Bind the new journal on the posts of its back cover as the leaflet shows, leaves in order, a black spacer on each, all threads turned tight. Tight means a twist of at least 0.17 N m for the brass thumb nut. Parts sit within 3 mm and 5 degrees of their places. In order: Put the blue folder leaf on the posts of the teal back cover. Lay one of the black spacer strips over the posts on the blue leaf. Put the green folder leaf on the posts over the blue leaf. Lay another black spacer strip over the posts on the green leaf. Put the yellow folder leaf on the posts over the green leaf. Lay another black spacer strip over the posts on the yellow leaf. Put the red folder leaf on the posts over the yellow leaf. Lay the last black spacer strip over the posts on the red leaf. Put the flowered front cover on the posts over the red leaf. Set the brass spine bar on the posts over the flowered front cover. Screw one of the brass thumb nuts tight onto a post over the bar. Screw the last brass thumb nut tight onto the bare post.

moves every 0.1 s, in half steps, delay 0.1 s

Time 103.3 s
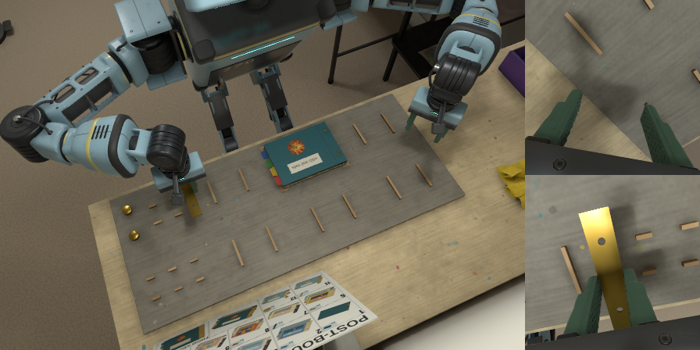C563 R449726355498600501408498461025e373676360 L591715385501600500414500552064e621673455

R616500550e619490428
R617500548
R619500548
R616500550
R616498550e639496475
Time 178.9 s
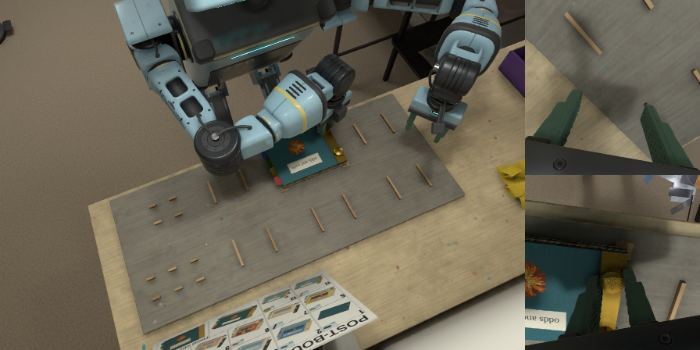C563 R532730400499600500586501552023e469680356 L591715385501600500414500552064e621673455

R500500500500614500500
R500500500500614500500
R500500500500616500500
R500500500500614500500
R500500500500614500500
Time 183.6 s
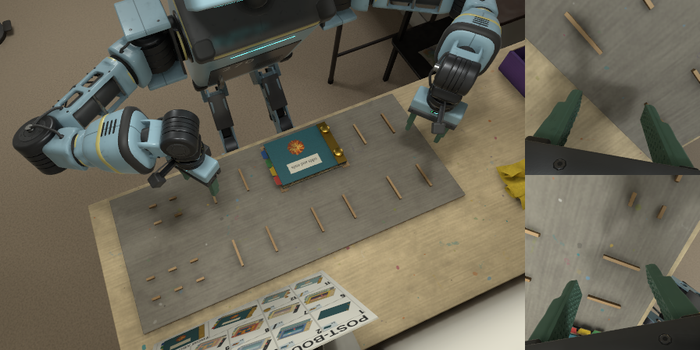C563 R454711350498600501416498554069e380673355 L591715385501600500414500552064e621673456

hold
hold
hold
hold
hold
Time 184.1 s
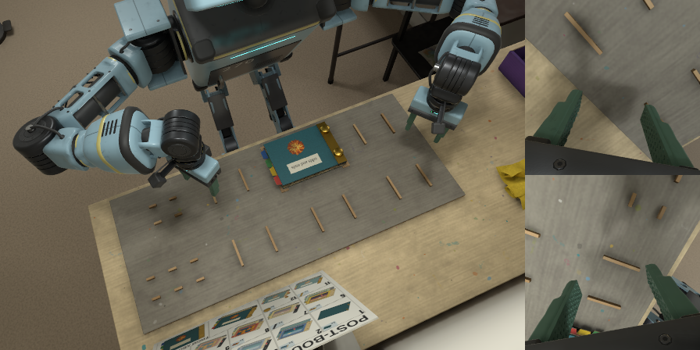C563 R454711350498600501416498554069e380673355 L591715385501600500414500552064e621673455

hold
hold
hold
hold
hold
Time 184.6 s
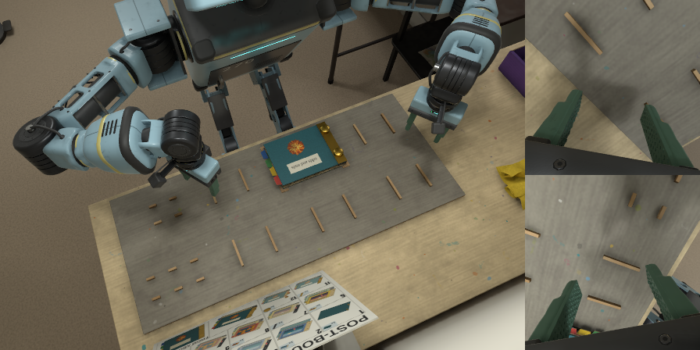C563 R454711350498600501416498554069e380673355 L591715385501600500414500552064e621673455

done
